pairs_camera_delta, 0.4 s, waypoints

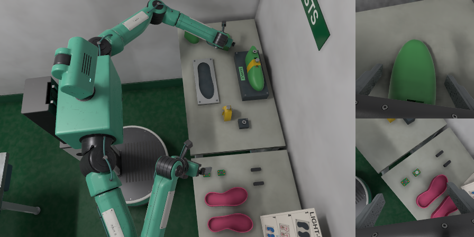R 75 188 1120, 51 10 86, 83 23 -51, 110. L 285 -469 1684, 27 -21 94, 92 34 -19, 110. Base. Camera 2203, -5 -39 -92

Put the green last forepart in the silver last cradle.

R: position x=+1 y=+1 z=+0 | L: grip=-43 | base forward=-1 left=-1 turn_left=+0.0
